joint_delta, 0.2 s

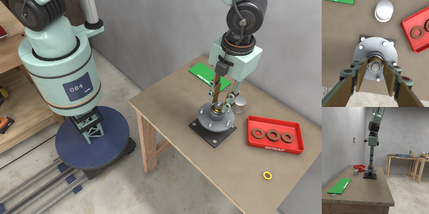R joints -26 36 110 0 34 -66, 674 314 167, 0 0 -100, 100 4 0, 41. Torso joints 143. Base. Camera 947 -194 805, -48 40 -78, 65 76 0

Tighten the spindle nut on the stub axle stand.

R500500500501500299500 B500500500
